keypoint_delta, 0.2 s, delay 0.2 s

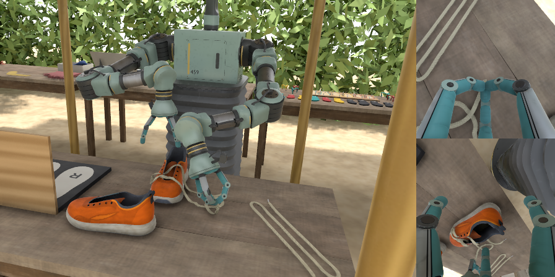R -140 408 1184, 5 100 -7, 99 -4 16, 142, tips 0 -82 146, 71 41 146, -71 41 146. L 45 488 865, 37 83 -42, -29 -32 -90, 0, tips 0 6 134, 6 -5 134, -5 -3 134. Base. Camera 535, 1 32 95, 100 -5 0

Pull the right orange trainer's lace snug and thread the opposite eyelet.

R500500500i500500500m501500500 L495524506499498497503496496t500493495i493506494m507505495 B500500500
